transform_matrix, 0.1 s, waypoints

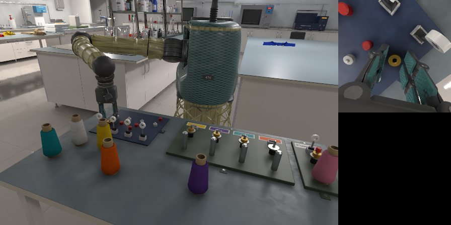R 585 -430 28, 0 0 -100, 22 -97 0, 34. Camera 1363 -63 455, -90 -12 -43, -14 99 3
matrix: 0.974 0.225 0.001 0.585 0.225 -0.974 0.000 -0.430 0.001 0.000 -1.000 0.028; gripper: 0.034

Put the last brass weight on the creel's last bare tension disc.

matrix: 0.973 0.233 0.001 0.585 0.233 -0.973 -0.002 -0.431 0.000 0.002 -1.000 0.028; gripper: 0.010
